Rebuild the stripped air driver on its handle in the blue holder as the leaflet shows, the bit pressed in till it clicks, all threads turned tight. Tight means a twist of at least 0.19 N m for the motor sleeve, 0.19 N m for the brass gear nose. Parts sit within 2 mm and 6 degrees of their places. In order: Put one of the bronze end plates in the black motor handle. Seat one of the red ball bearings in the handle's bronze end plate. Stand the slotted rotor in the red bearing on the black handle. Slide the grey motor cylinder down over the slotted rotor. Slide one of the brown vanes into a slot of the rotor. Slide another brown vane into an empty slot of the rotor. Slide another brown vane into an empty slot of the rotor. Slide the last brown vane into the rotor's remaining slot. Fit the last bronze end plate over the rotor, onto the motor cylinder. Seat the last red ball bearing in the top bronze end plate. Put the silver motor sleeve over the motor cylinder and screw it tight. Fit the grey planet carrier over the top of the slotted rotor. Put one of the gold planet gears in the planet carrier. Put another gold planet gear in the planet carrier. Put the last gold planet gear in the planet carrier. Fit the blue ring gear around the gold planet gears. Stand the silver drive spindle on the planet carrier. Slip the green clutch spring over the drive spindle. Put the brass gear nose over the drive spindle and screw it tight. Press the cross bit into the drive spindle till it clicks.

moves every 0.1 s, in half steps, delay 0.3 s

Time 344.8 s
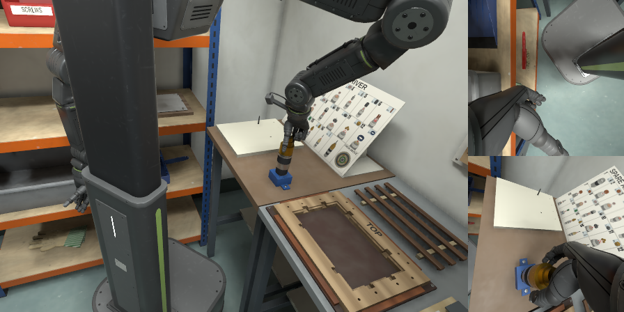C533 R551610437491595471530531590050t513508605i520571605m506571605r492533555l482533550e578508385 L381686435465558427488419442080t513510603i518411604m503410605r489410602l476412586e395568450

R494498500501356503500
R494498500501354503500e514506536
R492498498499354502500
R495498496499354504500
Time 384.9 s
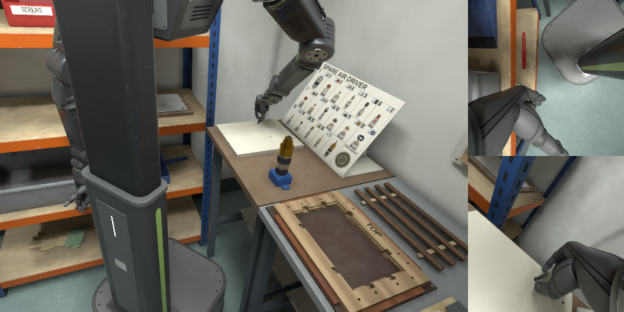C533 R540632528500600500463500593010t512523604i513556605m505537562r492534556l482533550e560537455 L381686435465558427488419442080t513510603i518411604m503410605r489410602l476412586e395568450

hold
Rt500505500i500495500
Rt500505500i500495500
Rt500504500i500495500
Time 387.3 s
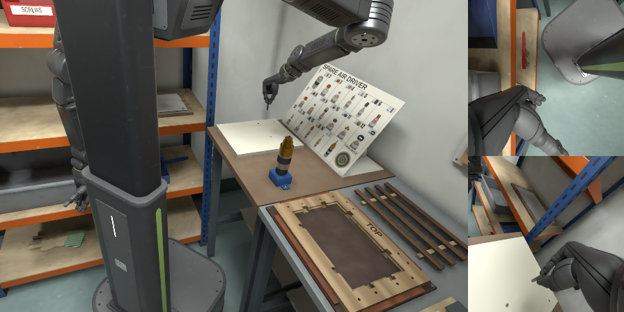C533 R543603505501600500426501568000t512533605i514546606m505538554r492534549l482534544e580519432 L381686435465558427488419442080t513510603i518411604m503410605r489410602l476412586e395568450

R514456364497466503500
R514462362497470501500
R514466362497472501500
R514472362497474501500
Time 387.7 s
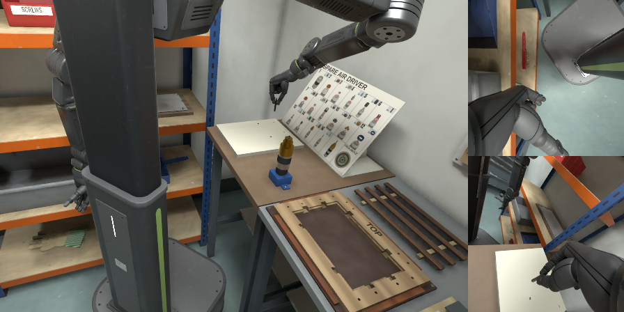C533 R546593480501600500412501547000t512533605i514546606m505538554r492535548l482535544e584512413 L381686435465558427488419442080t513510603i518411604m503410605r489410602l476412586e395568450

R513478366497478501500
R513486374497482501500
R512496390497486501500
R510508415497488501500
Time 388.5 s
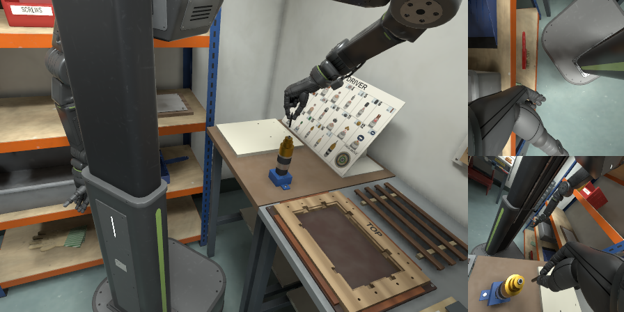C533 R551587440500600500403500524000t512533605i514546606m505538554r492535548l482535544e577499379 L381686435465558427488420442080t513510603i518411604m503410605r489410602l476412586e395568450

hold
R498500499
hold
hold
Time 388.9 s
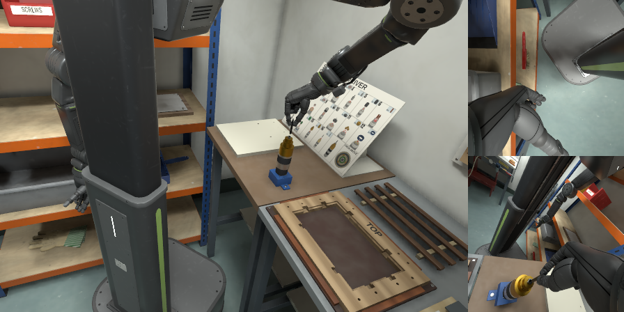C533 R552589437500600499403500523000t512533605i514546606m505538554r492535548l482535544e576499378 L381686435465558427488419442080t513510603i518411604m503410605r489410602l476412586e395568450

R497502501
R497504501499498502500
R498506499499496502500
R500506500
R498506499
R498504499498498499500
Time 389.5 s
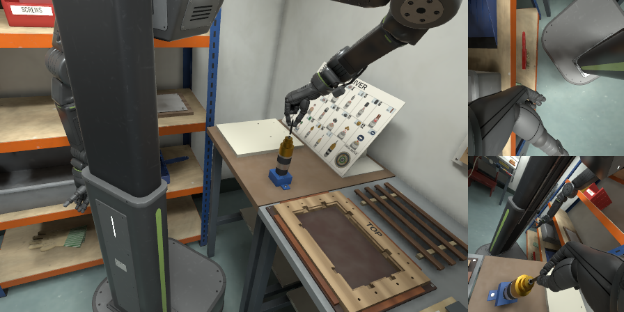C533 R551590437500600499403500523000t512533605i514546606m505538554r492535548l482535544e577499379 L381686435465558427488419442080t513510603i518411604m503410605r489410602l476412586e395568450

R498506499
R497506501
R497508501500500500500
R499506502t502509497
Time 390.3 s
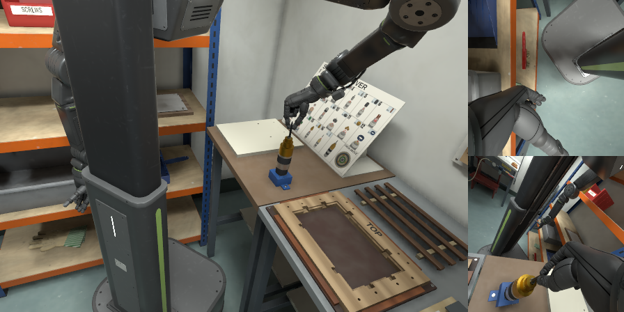C533 R551592437500600498402500521000t512533605i514546606m505538554r492535548l482535544e577500380 L381686435465558427488419442080t513510603i518411604m503410605r489410602l476412586e395568450

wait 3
R500498500
R500494500
R500490500
R498490499
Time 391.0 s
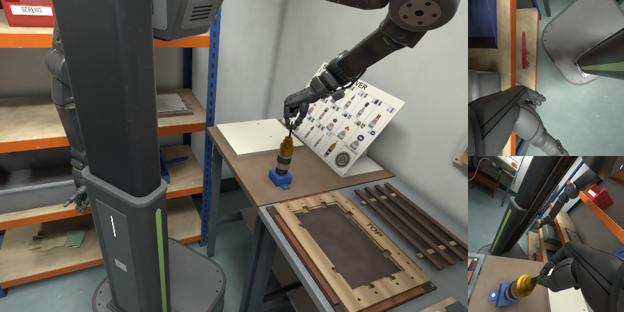C533 R551592437500600498402500521000t512533605i514546606m505538554r492535548l482535544e577500380 L381686435465558427488419442080t513510603i518411604m503410605r489410602l476412586e395568450

R497490501
R497494501
hold
hold
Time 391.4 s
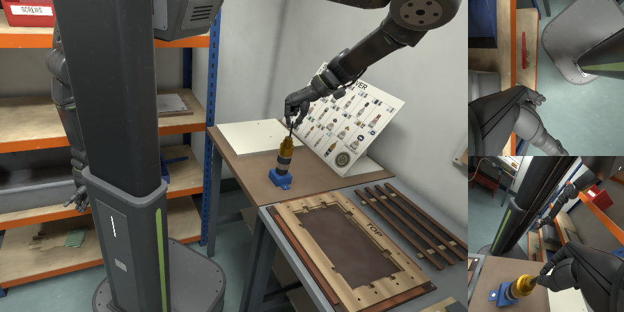C533 R552591437500600498402500521000t513533605i513546606m505538554r492535548l482535544e577500380 L381686435465558427488419442080t513510603i518411604m503410605r489410602l476412586e395568450

hold
hold
R497500501
R497500503
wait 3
R499500502501498503500
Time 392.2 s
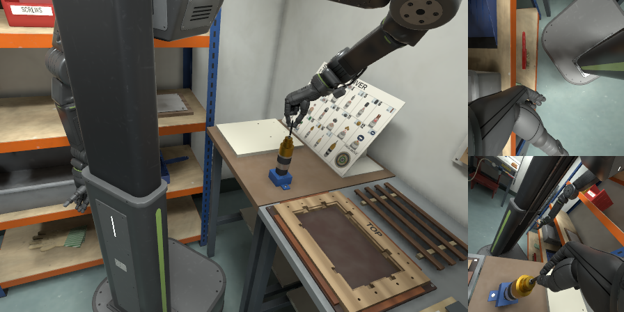C533 R551590437500600498402500521000t513533605i513546606m505538554r492535548l482535544e577500380 L381686435465558427488419442080t513510603i518411604m503410605r489410602l476412586e395568450

R499502502503496503500
hold
R500504500501498503500
R500506500
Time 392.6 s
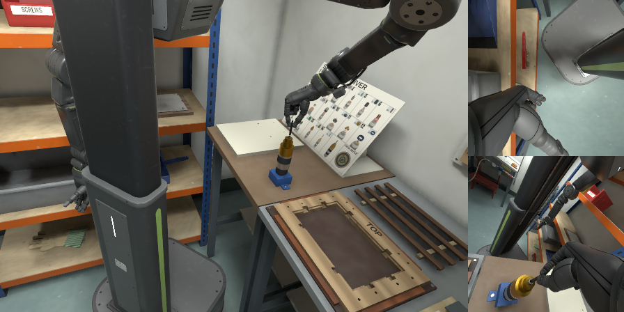C533 R551591437499600499402499520000t513533605i513546606m505538554r492535548l482535544e577500380 L381686435465558427488419442080t513510603i518411604m503410605r489410602l476412586e395568450

R498506499
R497506501
R497506501
hold
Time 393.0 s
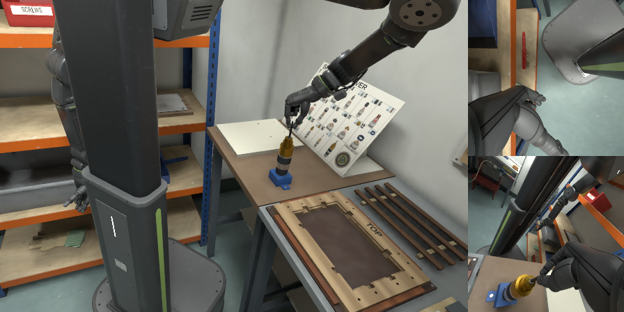C533 R552591437497600499402498519000t513533605i513546606m505538554r492535548l482535544e577500380 L381686435465558427488419442080t513510603i518411604m503410605r489410602l476412586e395568450

hold
hold
hold
hold
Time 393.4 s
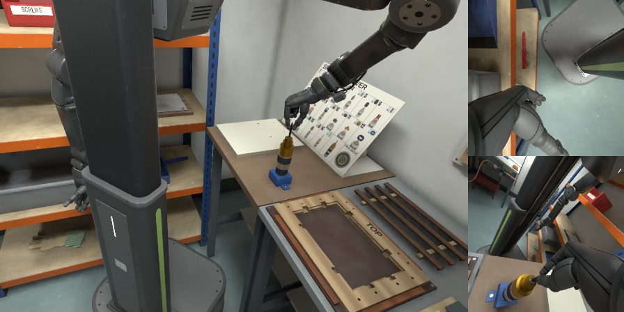C533 R552593437497600499402498519000t513533605i513546606m505538554r492535548l482535544e578501381 L381686435465558427488419442080t513510603i518411604m503410605r489410602l476412586e395568450

R498504499
R498508499
R497510501
R499510502
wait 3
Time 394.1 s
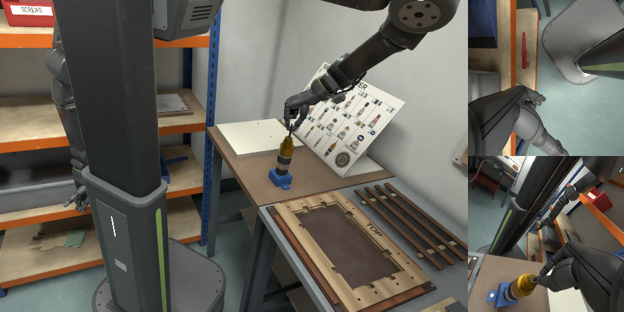C533 R552594437497600499402498519000t513533605i513546606m505538554r492535548l482535544e578501382 L381686435465558427488419442080t513510603i518411604m503410605r489410602l476412586e395568450

hold
Rt501504499i501496499
Rt499500500i500499500
Rt500499500i500501500
Rt500498500i500501500
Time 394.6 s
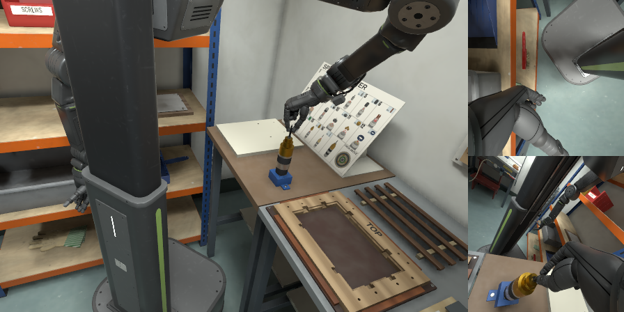C533 R552595437497600499402498519000t513533605i513546606m505538554r492535548l482535544e578502382 L381686435465558427488419442080t513510603i518411604m503410605r489410602l476412586e395568450

Rt501498500i500502500
Rt500497500i499503500
Rt500493499i499508499m500500502r500499502l500500501
Ri499507499m500498504r500499504l500500502
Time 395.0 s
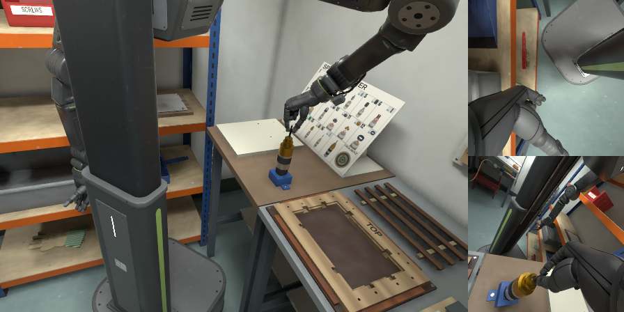C533 R552595437497600499402498519000t512531605i513548606m505538554r492535548l482535544e578502382 L381686435465558427488419442080t513510603i518411604m503410605r489410602l476412586e395568450

Rt500495500m500498504r500499503l500498504
Rm500500502l500499503
Rm500500502r500500502
Rm500500502l500500501
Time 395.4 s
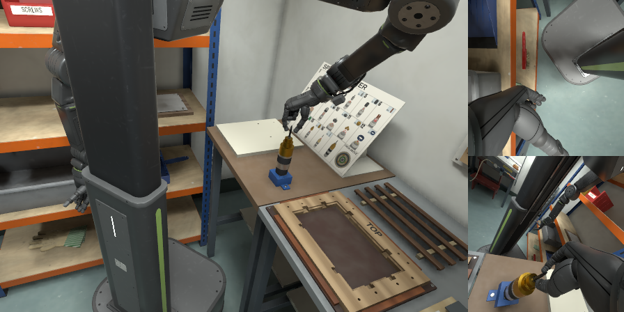C533 R552595437497600499402498519008t513525604i513554605m505537556r492535550l482535545e578502382 L381686435465558427488419442080t513510603i518411604m503410605r489410602l476412586e395568450

R498496499m500500502l500500501
R498490499i500499500m500500502r500500502
R497480501m500500502l501500501
R497470501m500500502r500499502l501499501
R497464501
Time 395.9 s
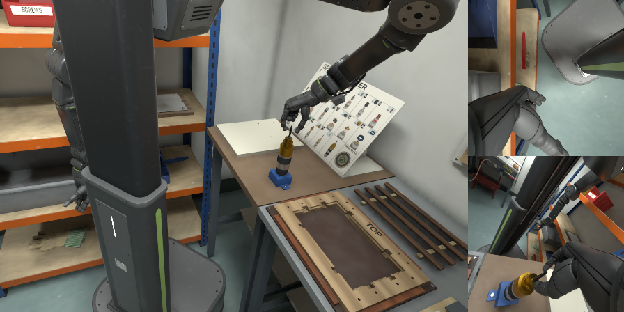C533 R552594437497600499402498519011t512523605i512556605m505536560r492534553l481533548e578502382 L381686435465558427488419442080t513510603i518411604m503410605r489410602l476412586e395568450

R497460501
R497466501
hold
hold
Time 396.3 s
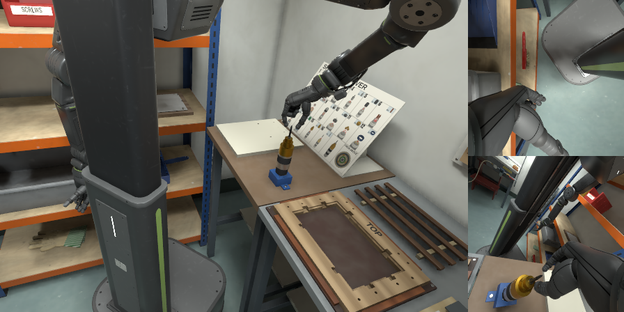C533 R552591437497600499402498519010t512523605i513556605m505536561r492534555l482533550e577500380 L381686435465558427488419442080t513510603i518411604m503410605r489410602l476412586e395568450

hold
hold
Rt504502500i500504501m500500501
Rt524512497i499519500m499502513r500499504l500500501
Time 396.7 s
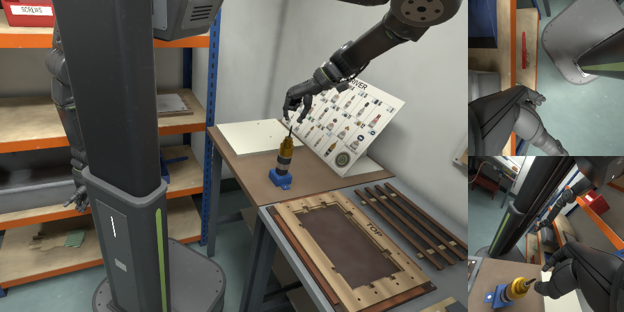C533 R551586437498600500402498519010t512523605i513556605m505536562r492533556l482533550e576498378 L381686435465558427488419442080t513510603i518411604m503410605r489410602l476412586e395568450

R498498499t539528487i501540493m497526539r498507528l500500512
Rt538542473i508554480m496570536r495542545l493518534
Rt517548464i507542479m498584511r492579527l483554531
Rt495540469i508522485m501563488r494579497l483567509
Rt488524481i505509492m502527485r499548481l490548491
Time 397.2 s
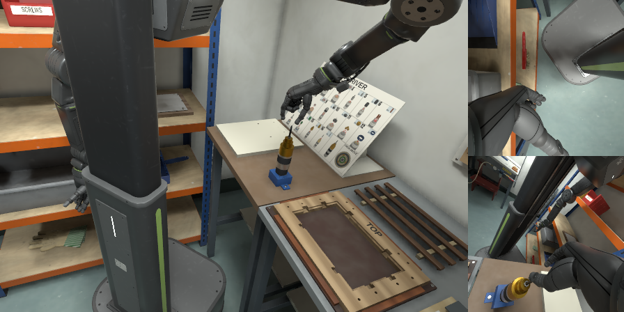C533 R552586437497600499402498519011t536534602i512576605m504539580r492532565l482532553e576498378 L381686435465558427488419442080t513510603i518411604m503410605r489410602l476412586e395568450

Ri503505495m501509492l498518489
Rt495502499m501505494r501505495l501505495
R495502503501498503500l501505495
R490508505501496509500t499500501m500502498
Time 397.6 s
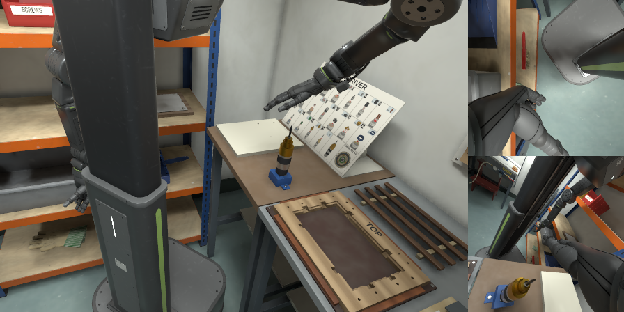C533 R552586437497600499402498519025t554582565i521617585m503622593r484612591l466591583e576498378 L381686435465558427488419442080t513510603i518411604m503410605r489410602l476412586e395568450

R486516506503492518500
R482524509504490527500l500501499
R480530510506488533500
R477536512505486537500
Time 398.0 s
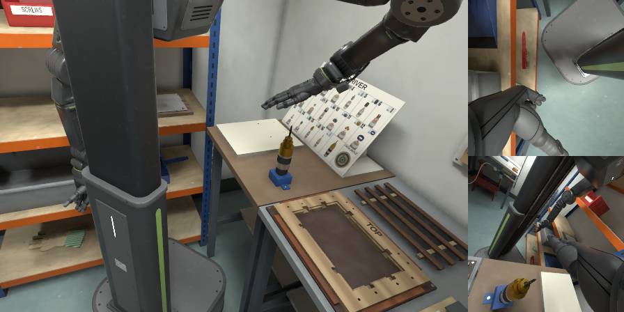C533 R551586437496600500402496518025t546587562i522621581m504629586r485621582l467602573e576499378 L381686435465558427488419442080t513510603i518411604m503410605r489410602l476412586e395568450

R475538511505486537500
R475540511505486537500t501500500e518544569
R476538509504488535500
R481534509503490530500
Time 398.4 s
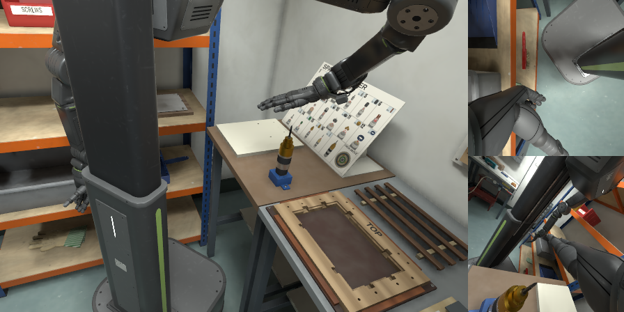C533 R547591439478598502403478511025t547587563i523621581m504629586r485621582l467603572e579503385 L381686435465558427488419442080t513510603i518411604m503410605r489410602l476412586e395568450

R486530506502492521500t498501500
R491524503t497501500
R496518501
Rt499500500
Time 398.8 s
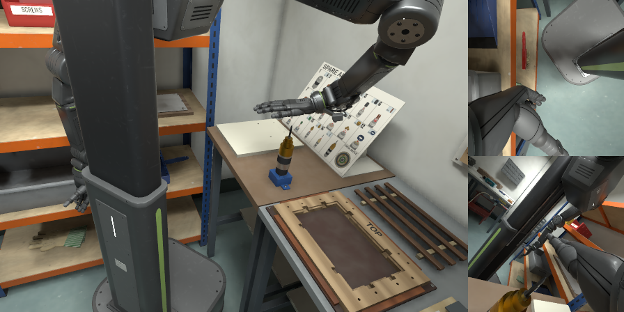C533 R543597440458591501409458503025t548587563i523621581m504629586r485621582l467603572e582511396 L381686435465558427488419442080t513510603i518411604m503410605r489410602l476412586e395568450

Rt502500500
hold
hold
R497504501t501500500
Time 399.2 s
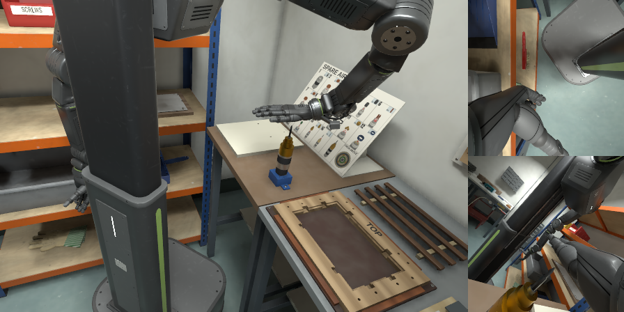C533 R542601441453588501412453501024t545588563i523621581m504629586r485621582l467603572e582515400 L381686435465558427488419442080t513510603i518411604m503410605r489410602l476412586e395568450

R497508501t500500499
R497510501t499500500
R498510499t499500500
R498510499
R498512499
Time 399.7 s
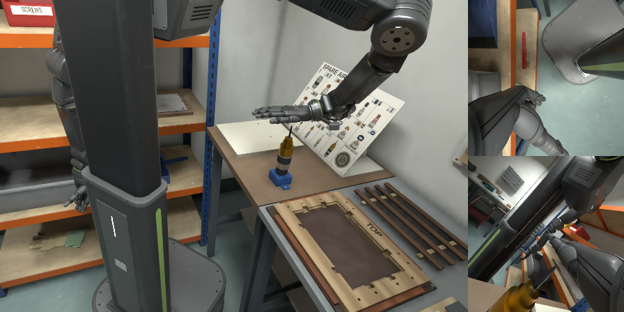C533 R542602441453588501412453501025t548587562i523621581m504629586r485621582l467603572e582515400 L381686435465558427488419442080t513510603i518411604m503410605r489410602l476412586e395568450

R497512501t499501500
R497514501t501500500
R498516499
R498520499
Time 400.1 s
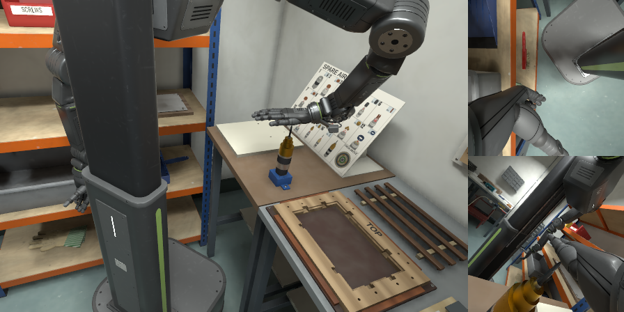C533 R542604441453588501412453501025t547587562i523621581m504629586r485621582l467603572e582516401 L381686435465558427488419442080t513510603i518411604m503410605r489410602l476412586e395568450

R500518500499500502500t500499500
R500516500
Rt500500501
hold
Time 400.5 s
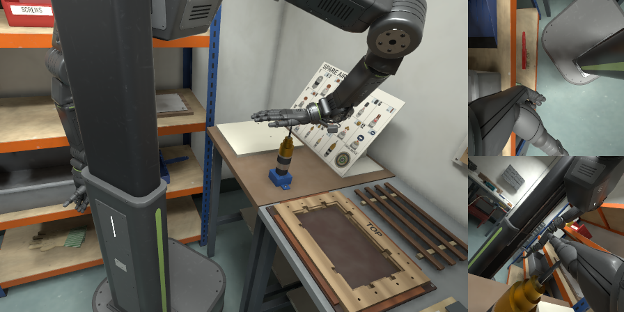C533 R542605441455589500411455502025t547587562i523621581m504629586r485621582l467603572e582517402 L381686435465558427488419442080t513510603i518411604m503410605r489410602l476412586e395568450

R499500497t499500501
Rt500500501
R498496499t501500500
R498488499
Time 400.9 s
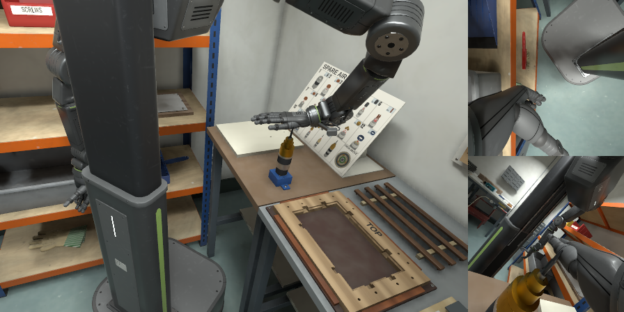C533 R542607441454589500411454502025t547587563i523621581m504629586r485621582l467603572e581518403 L381686435465558427488419442080t513510603i518411604m503410605r489410602l476412586e395568450

R498480499
R498472499t502500499
R498470499
R498472499
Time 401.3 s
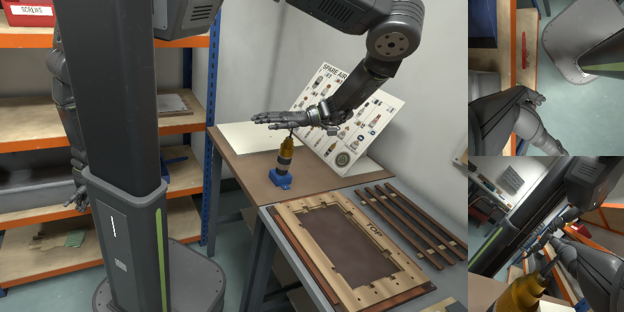C533 R542606441453588500412453502025t547587563i523621581m504629586r485621582l467603572e581518403 L381686435465558427488419442080t513510603i518411604m503410605r489410602l476412586e395568450

R498482499
R497494501t498501500
hold
hold
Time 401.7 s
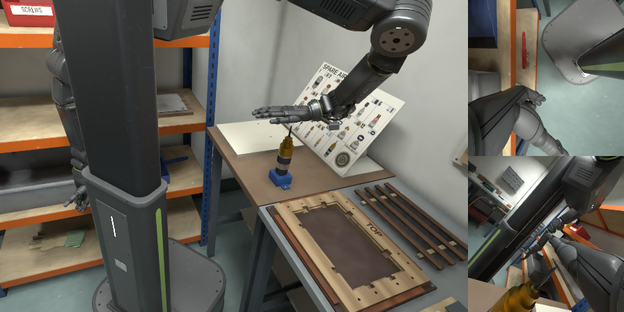C533 R542601441453588500412453501025t549587562i523621581m504629586r485621582l467603572e582515400 L381686435465558427488419442080t513510603i518411604m503410605r489410602l476412586e395568450

Rt501499500
R498500499t501499500
Rt499500500
hold
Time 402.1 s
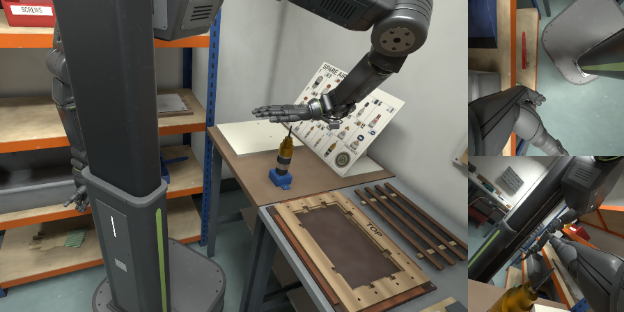C533 R542601441453588500412453501025t547588562i523621581m504629586r485621582l467603572e582515400 L381686435465558427488419442080t513510603i518411604m503410605r489410602l476412586e395568450

hold
R500504500
R500508500
R498510499
R497510501
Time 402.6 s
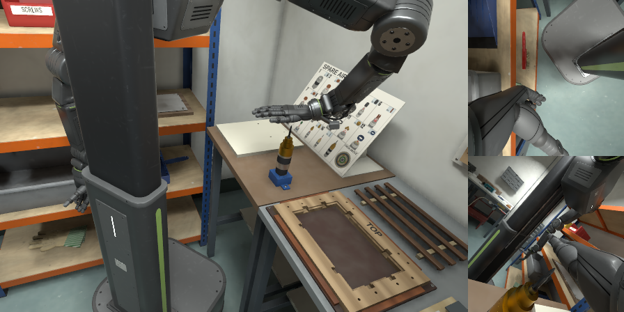C533 R542601441453588500412453502025t546587562i523621581m504629586r485621582l467603572e582515400 L381686435465558427488419442080t513510603i518411604m503410605r489410602l476412586e395568450

R497510501
R497512501
R498514499
R498514499
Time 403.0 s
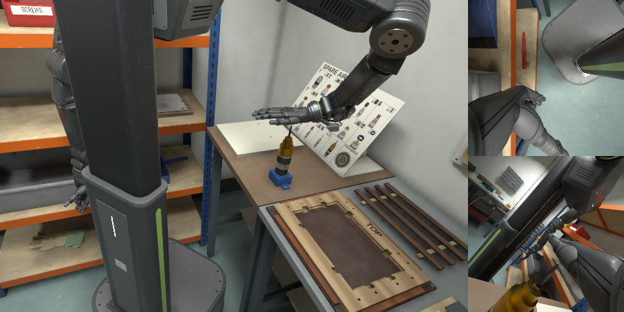C533 R542603441453588500412453502025t546587562i523621581m504629586r485621582l467603572e582516400 L381686435465558427488419442080t513510603i518411604m503410605r489410602l476412586e395568450

R498514499
R498516499t500500501
R498516499
hold
